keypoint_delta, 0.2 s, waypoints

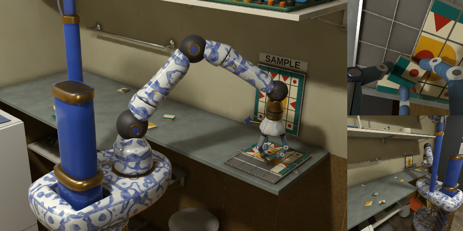R 358 782 1486, -1 100 7, 81 -4 58, 49, tips 0 -29 146, 31 17 147, -30 16 146. Base. Camera 838, 0 39 92, 100 -1 0

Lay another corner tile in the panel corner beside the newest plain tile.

R498502440517501505484500499t500504498i489496497m511497497 B500500500
